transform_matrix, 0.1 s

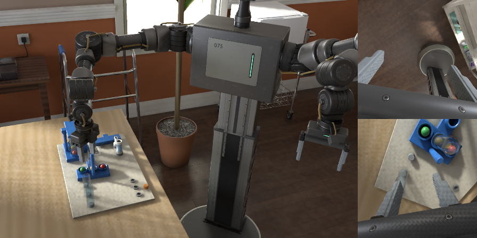R 539 -432 168, -1 0 -100, -99 10 1, 52. L 490 393 377, 0 0 -100, 0 -100 0, 110. Base. Camera 1552 353 1091, -79 -32 -52, -39 92 4
right matrix: -0.102 -0.995 -0.006 0.539 -0.995 0.102 -0.001 -0.432 0.001 0.006 -1.000 0.168; gripper: 0.052
left matrix: 1.000 0.001 -0.001 0.490 0.001 -1.000 0.000 0.393 -0.001 0.000 -1.000 0.377; gripper: 0.110
base: 0.000 0.000 0.000

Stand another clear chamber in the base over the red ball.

right matrix: 0.033 -0.999 -0.002 0.575 -0.999 -0.033 0.001 -0.415 -0.001 0.002 -1.000 0.162
left matrix: 1.000 0.001 0.000 0.489 0.001 -1.000 0.000 0.393 0.000 0.000 -1.000 0.378
